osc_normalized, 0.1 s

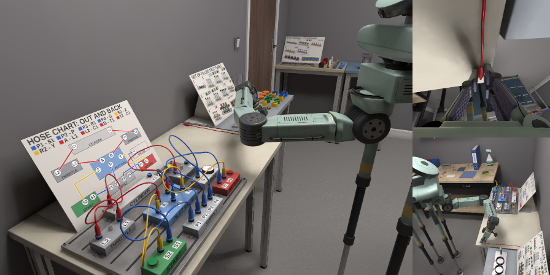R 453 -390 23, -47 5 -88, -44 -88 18, 11. Base. Camera 743 890 579, 0 -92 -40, -100 1 -3

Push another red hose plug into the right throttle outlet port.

[0.000, 0.000, 0.000, 0.000, 0.000, 0.000, 1.00, 0.000, 0.000, 0.000]
